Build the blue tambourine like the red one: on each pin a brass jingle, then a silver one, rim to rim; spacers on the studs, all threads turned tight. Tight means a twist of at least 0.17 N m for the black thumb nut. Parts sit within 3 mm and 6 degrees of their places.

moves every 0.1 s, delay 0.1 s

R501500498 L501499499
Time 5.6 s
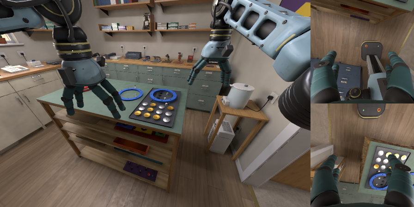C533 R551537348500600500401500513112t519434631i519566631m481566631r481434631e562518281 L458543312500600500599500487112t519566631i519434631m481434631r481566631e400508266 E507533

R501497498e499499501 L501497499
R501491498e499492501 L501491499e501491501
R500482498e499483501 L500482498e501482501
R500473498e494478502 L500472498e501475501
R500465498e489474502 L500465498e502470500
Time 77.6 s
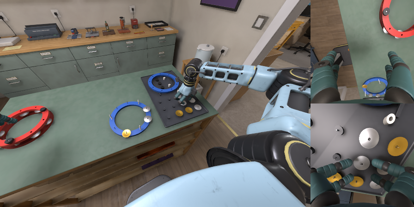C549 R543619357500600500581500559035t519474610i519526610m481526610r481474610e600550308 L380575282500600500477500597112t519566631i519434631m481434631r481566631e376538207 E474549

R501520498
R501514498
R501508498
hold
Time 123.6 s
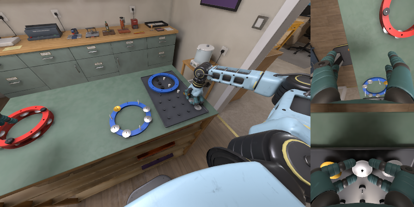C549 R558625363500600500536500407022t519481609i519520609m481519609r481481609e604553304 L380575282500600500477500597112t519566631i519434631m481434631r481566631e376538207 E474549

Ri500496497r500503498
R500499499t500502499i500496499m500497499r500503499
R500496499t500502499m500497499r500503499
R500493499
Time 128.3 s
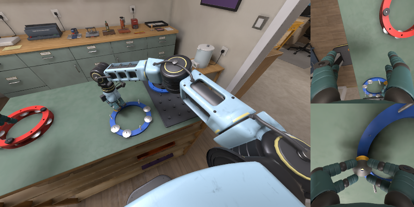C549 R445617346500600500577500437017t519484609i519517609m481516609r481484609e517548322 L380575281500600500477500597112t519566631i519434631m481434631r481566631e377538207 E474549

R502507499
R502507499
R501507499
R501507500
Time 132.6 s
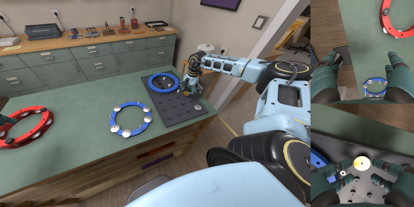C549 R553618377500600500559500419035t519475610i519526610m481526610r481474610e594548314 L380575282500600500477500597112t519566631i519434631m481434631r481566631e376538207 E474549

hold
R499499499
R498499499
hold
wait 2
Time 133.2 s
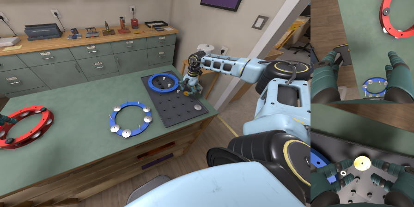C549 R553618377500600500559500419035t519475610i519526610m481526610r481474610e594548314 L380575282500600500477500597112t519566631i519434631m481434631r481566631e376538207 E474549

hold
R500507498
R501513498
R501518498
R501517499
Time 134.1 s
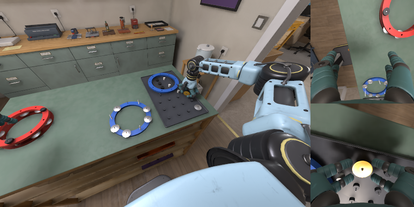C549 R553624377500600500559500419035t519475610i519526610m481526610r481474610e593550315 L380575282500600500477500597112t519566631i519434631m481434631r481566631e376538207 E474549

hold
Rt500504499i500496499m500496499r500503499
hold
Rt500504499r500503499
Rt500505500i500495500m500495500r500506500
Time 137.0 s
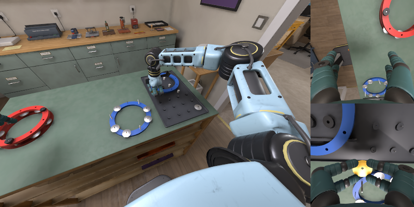C549 R492609364501600500537500407014t519485608i519515608m481515608r481486608e559541329 L380575281500600500477500597112t519566631i519434631m481434631r481566631e377538207 E474549

R413502478500509501500e420503499
R414505478501509501500
R426511480501509501500
R447517485501507501500
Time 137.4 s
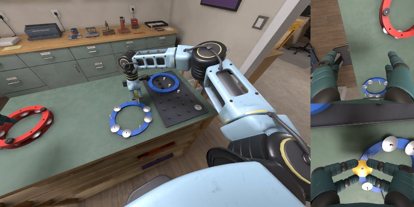C549 R466611358501600500527499404014t519485608i519515608m481515608r481486608e535542328 L380575281500600500477500597112t519566631i519434631m481434631r481566631e377538207 E474549

R469518491500505501500
hold
hold
hold
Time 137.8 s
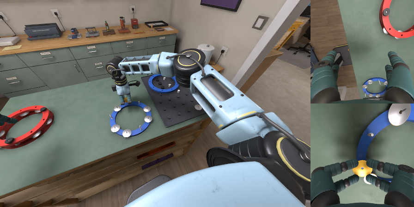C549 R458615356501600499523499403013t519485608i519515608m481515608r481486608e527545326 L380575281500600500477500597112t519566631i519434631m481434631r481566631e377538207 E474549

R501500500501500501500
hold
hold
hold
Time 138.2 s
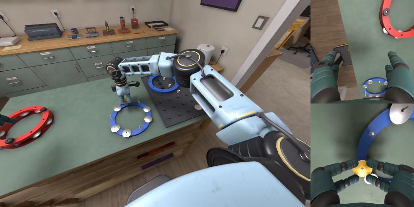C549 R458616356500600500523500403013t519485608i519515608m481515608r481486608e527546326 L380575281500600500477500597112t519566631i519434631m481434631r481566631e377538207 E474549

R502500500
R503502501
R503504501
R503505500
R502506500
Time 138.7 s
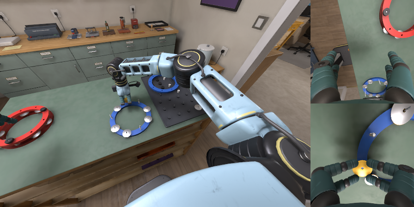C549 R458617357500600500523500403013t519485608i519515608m481515608r481486608e527546326 L380575281500600500477500597112t519566631i519434631m481434631r481566631e377538207 E474549

R502507499
R501508499
R501508499
R501507500
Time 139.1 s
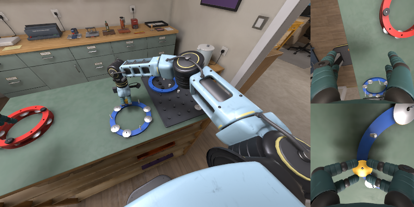C549 R458619356500600500523500403013t519485608i519515608m481515608r481486608e527547326 L380575281500600500477500597112t519566631i519434631m481434631r481566631e377538207 E474549

R501507500
R502507500
R502507499
R502508499
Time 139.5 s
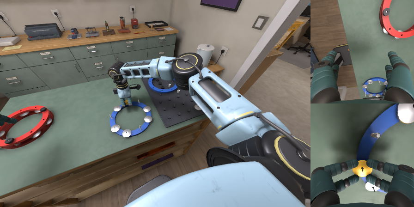C549 R458622357500600500523500403013t519485608i519515608m481515608r481486608e527549326 L380575281500600500477500597112t519566631i519434631m481434631r481566631e377538207 E474549

hold
R501504499
hold
hold
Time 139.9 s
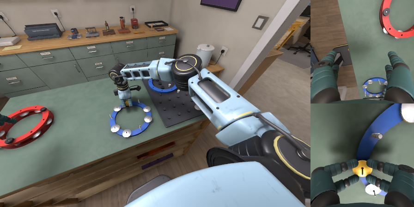C549 R458623357500600500523500403013t519485608i519515608m481515608r481486608e527550326 L380575281500600500477500597112t519566631i519434631m481434631r481566631e377538207 E474549

hold
hold
hold
R502499499
R503499499
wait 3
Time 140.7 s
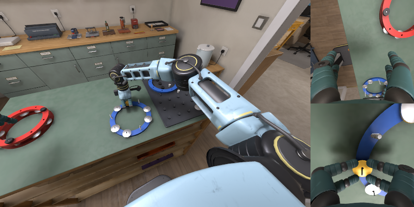C549 R458623356500600500523500403013t519485608i519515608m481515608r481486608e527549326 L380575281500600500477500597112t519566631i519434631m481434631r481566631e377538207 E474549

Ri500495498m500496498r500504498
Rt500501499i500497498m500497498r500502498
R501498500t500496500i500503500m500503500r500496500
R501497500t500490501i500509501m500509501r500491501
R501494500t500489502i500511502m500511502r500489502
R502489499m500509502r500491502
R502483499
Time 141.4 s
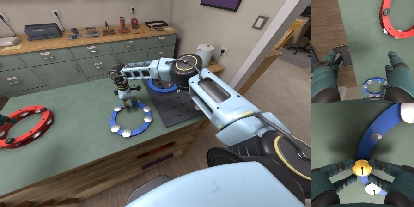C549 R458623357500600500523500403027t519478609i519521609m481521609r481479609e527549326 L380575281500600500477500597112t519566631i519434631m481434631r481566631e377538207 E474549

R502476499
R505471499r500499500
R524470498
R548474496
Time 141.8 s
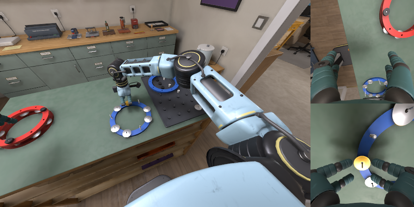C549 R459615356500600500523500403035t519474610i519526610m481526610r481474610e530545327 L380575281500600500477500597112t519566631i519434631m481434631r481566631e377538207 E474549

R569482495
R581490494
R585496494e580490499
R586499493e579494492
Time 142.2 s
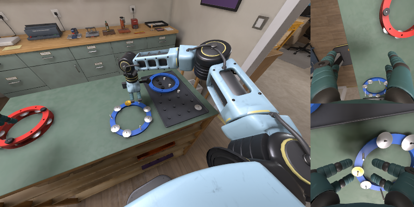C549 R478610355499600501523501403035t519474610i519526610m481526610r481474610e553539329 L380575281500600500477500597112t519566631i519434631m481434631r481566631e377538207 E474549

R586501493
R586501492
R587501492
R587501492
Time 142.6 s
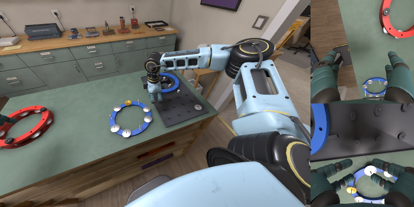C549 R505609353499600501523501403035t519474610i519526610m481526610r481474610e578540323 L380575281500600500477500597112t519566631i519434631m481434631r481566631e377538207 E474549

R587500492
R586501493
R586501493499500499500
R585502493
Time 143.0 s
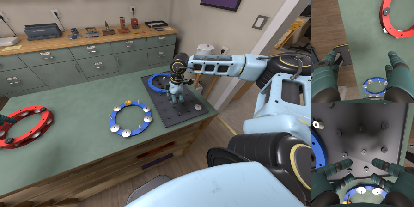C549 R531609351499600501523501403035t519474610i519526610m481526610r481474610e599547309 L380575282500600500477500597112t519566631i519434631m481434631r481566631e376538207 E474549

R585506493
R581511493
R563519494
R542525495
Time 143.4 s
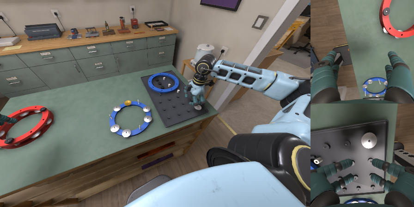C549 R556611350499600500523501403035t519474610i519526610m481526610r481474610e611556293 L380575282500600500477500597112t519566631i519434631m481434631r481566631e376538207 E474549

R522521497
hold
hold
hold
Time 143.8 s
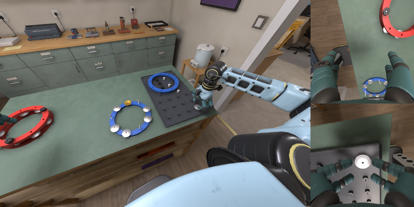C549 R564617349500600500523500403035t519474610i519526610m481526610r481474610e612558289 L380575282500600500477500597112t519566631i519434631m481434631r481566631e376538207 E474549

hold
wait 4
R499499499
hold
hold
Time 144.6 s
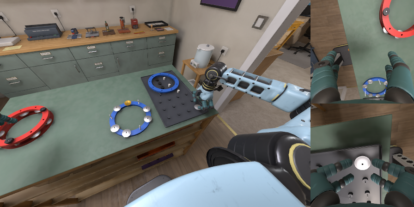C549 R564617349500600500523500403035t519474610i519526610m481526610r481474610e612557289 L380575282500600500477500597112t519566631i519434631m481434631r481566631e376538207 E474549

hold
R500500499
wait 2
R500508498
R500515498
R500521498
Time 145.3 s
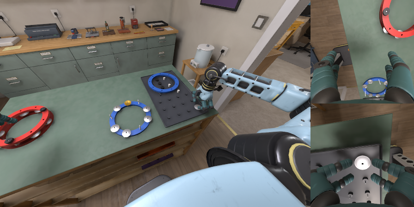C549 R564618349500600500523500403035t519474610i519526610m481526610r481474610e612557290 L380575282500600500477500597112t519566631i519434631m481434631r481566631e376538207 E474549

R500520499
R500514499
hold
hold
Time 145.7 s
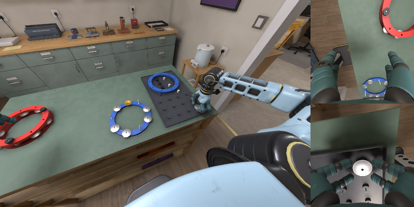C549 R564624348500600500523500403035t519474610i519526610m481526610r481474610e612557290 L380575282500600500477500597112t519566631i519434631m481434631r481566631e376538207 E474549

hold
R500500499
hold
Rt500504499i500496499m500496499r500504499
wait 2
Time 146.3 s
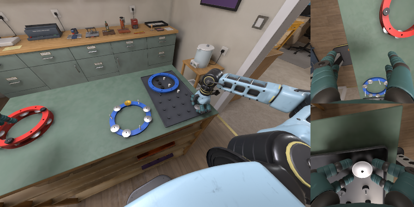C549 R564625348500600500523500403032t519476610i519525610m481525610r481475610e612557290 L380575282500600500477500597112t519566631i519434631m481434631r481566631e376538207 E474549

Rt500505499i500494499m500494499r500505499
Rt500505500i500495500r500505500
Rt500505500i500495500m500495500r500505500
Rt500499500m500501500r500499500
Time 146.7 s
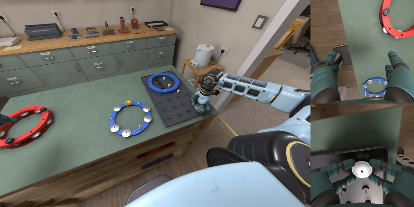C549 R564625348500600500523500403023t519480609i519520609m481520609r481480609e612557290 L380575282500600500477500597112t519566631i519434631m481434631r481566631e376538207 E474549

Rt500501499i500498499m500498499r500502499
Rt500502498i500496497m500496497r500504497
R500497499
R500494499t500503499m500496498r500504498
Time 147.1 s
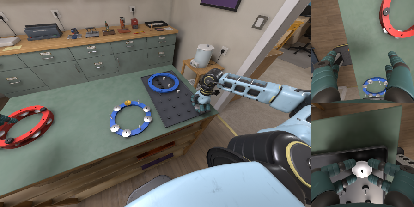C549 R564625349500600500523500403020t519482608i519518609m481519609r481481609e612557290 L380575282500600500477500597112t519566631i519434631m481434631r481566631e376538207 E474549

R500490499i500497499m500497499r500503499
R501486499t500502499i500497499m500497499r500503499
R501480499m500497499r500503499
R498475499t500502499i500497499
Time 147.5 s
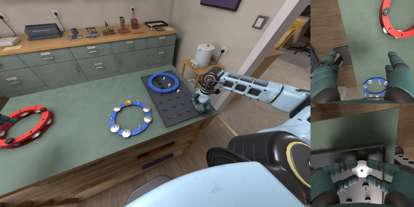C549 R564622348500600500523500403015t519484608i519515607m481515607r481484607e612557290 L380575282500600500477500597112t519566631i519434631m481434631r481566631e376538207 E474549

R481468500r500503499
R460465502i500497499m500497499
R439472503
R425483504e464472552
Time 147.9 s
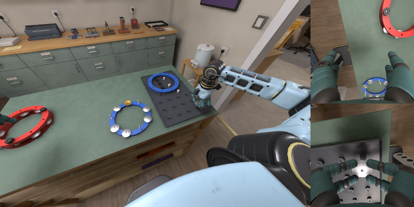C549 R559614349500600500523500403014t519484608i519515608m481515607r481484607e611556292 L380575282500600500477500597112t519566631i519434631m481434631r481566631e376538207 E474549

R417493504
R414497504
R414499504
R413499504
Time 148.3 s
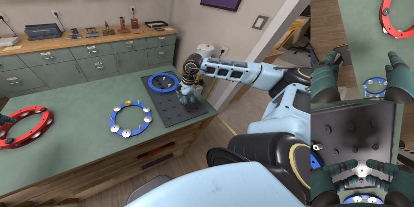C549 R535610351501600500523500403014t519484608i519515608m481515608r481484608e599547309 L380575282500600500477500597112t519566631i519434631m481434631r481566631e376538207 E474549

R413500503e427482541
R412500504
R412500504
R412499504
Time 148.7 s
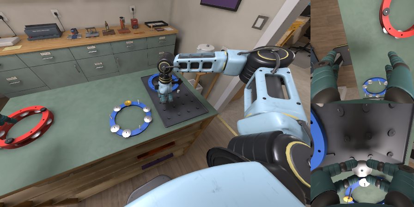C549 R505610353501600499523499403014t519484608i519515608m481515608r481484608e571540326 L380575282500600500477500597112t519566631i519434631m481434631r481566631e377538207 E474549

R413500504
R413500504
R414505504
R419511503
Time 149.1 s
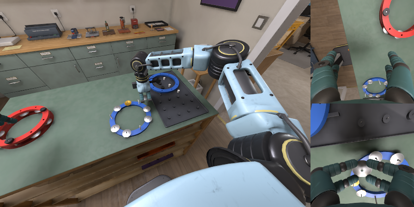C549 R478609355501600499523499403014t519484608i519515608m481515608r481484608e545541329 L380575281500600500477500597112t519566631i519434631m481434631r481566631e377538207 E474549

R438517502
R461521501
R482517501
R494510501
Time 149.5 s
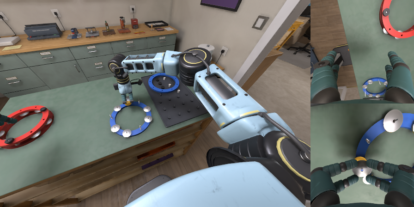C549 R461614356501600499523499403014t519484608i519515608m481515608r481484608e530546327 L380575281500600500477500597112t519566631i519434631m481434631r481566631e377538207 E474549

hold
hold
hold
hold
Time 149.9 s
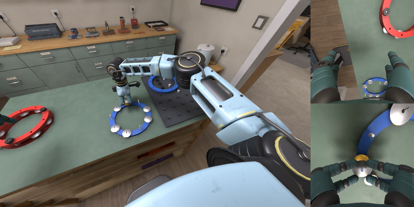C549 R458616356500600500523500403014t519484608i519515608m481515608r481484608e528547326 L380575281500600500477500597112t519566631i519434631m481434631r481566631e377538207 E474549

hold
R503500500
hold
hold
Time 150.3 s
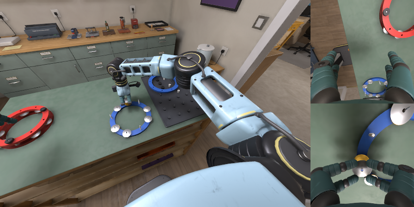C549 R458616356500600500523500403014t519484608i519515608m481515608r481484608e528547326 L380575281500600500477500597112t519566631i519434631m481434631r481566631e377538207 E474549

hold
R502499500
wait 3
R502500500
R502502500
R502504500
R501506499
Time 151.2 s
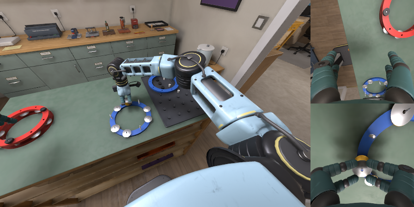C549 R459617357500600500523500403014t519484608i519515608m481515608r481484608e528548327 L380575281500600500477500597112t519566631i519434631m481434631r481566631e377538207 E474549

R501507499
R501508499
R502508499
R502507499
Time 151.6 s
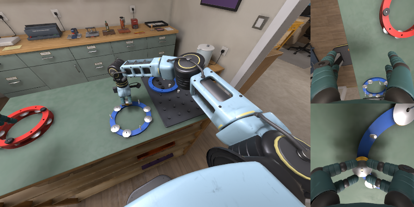C549 R459619357500600500523500403014t519484608i519515608m481515608r481484608e528549326 L380575281500600500477500597112t519566631i519434631m481434631r481566631e377538207 E474549

R502507499
R502507499
R501507499
R501505500
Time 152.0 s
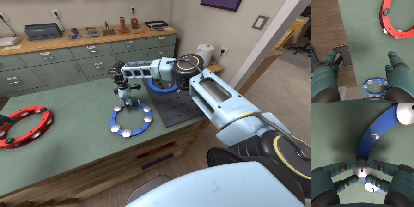C549 R459621356500600500523500403014t519484608i519515608m481515608r481484608e528550326 L380575281500600500477500597112t519566631i519434631m481434631r481566631e377538207 E474549

hold
hold
hold
hold
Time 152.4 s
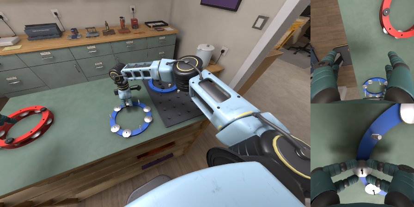C549 R459623357500600500523500403014t519484608i519515608m481515608r481484608e528551326 L380575281500600500477500597112t519566631i519434631m481434631r481566631e377538207 E474549

Rt500502500m500498499
R502498499t500497501i500502500m500502500r500498500
R502496499t500492502i500508502m500508502r500492502
R502494499t500490502i500511502m500511502r500490502
R501489499r500491502
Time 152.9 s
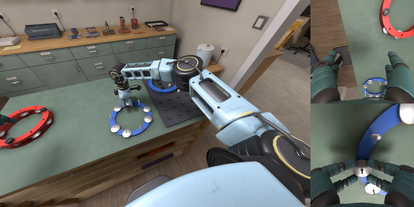C549 R459622357500600500523500403026t519478609i519520609m481520609r481479609e528550326 L380575281500600500477500597112t519566631i519434631m481434631r481566631e377538207 E474549

R501483499m500506501r500495501
R501476499
R505471501500502501500
R524471510499515505500e529483507
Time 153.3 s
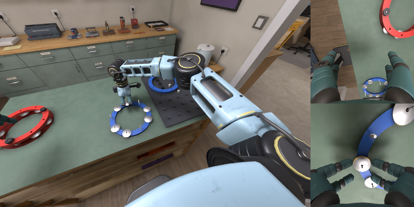C549 R459617356500600500523500403035t519474610i519525610m481526610r481474610e528548326 L380575281500600500477500597112t519566631i519434631m481434631r481566631e377538207 E474549

R546474521499529509500e555483511
R566482530499541512500e577485510
R577489534500546514500
R582494535502548515500
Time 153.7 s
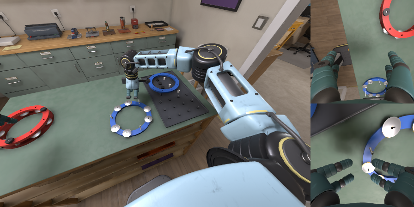C549 R472610363491600501494501400035t519474610i519525610m481526610r481474610e542543329 L380575281500600500477500597112t519566631i519434631m481434631r481566631e377538207 E474549

R583496534504548514500
R584497534506548513500
R585497534508549512500
R587498533509549511500
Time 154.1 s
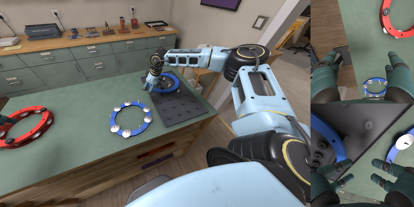C549 R497608374479597514445500417035t519474610i519525610m481526610r481474610e569542327 L380575281500600500477500597112t519566631i519434631m481434631r481566631e377538207 E474549

R587498533511549510500
R587503531512549508500
R583509529513547507500e540510472
R565518522512540504500e526511481
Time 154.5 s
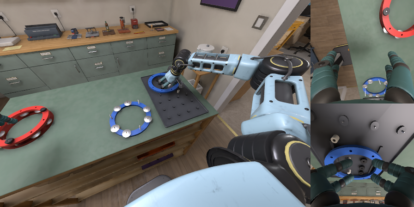C549 R524608385482592536410500456035t519474610i519525610m481526610r481474610e589545317 L380575281500600500477500597112t519566631i519434631m481434631r481566631e376538207 E474549

R543523513509531503500e512509491
R522519506506519501500e503506498
hold
hold
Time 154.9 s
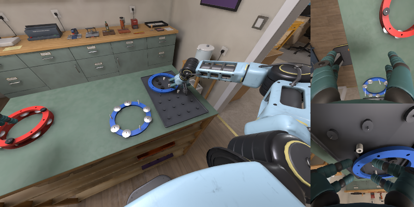C549 R538615390493587549401499488035t519474610i519525610m481526610r481474610e596549312 L380575282500600500477500597112t519566631i519434631m481434631r481566631e376538207 E474549

hold
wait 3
R500499499500501500500
R501501499t500504499i500496499m500496499r500504499
R503505498
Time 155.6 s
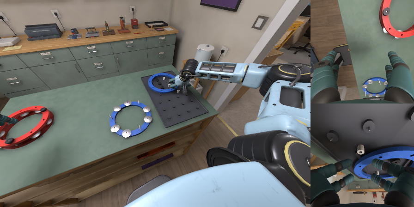C549 R538615390494587549401499489035t519474610i519525610m481526610r481474610e596549312 L380575282500600500477500597112t519566631i519434631m481434631r481566631e376538207 E474549

R504509498i500496499
R503512498t500501500i500499500m500499500r500501500
R502515498t500502499i500497499m500497499r500503499
R501517499t500502500i500498500m500497500r500503500
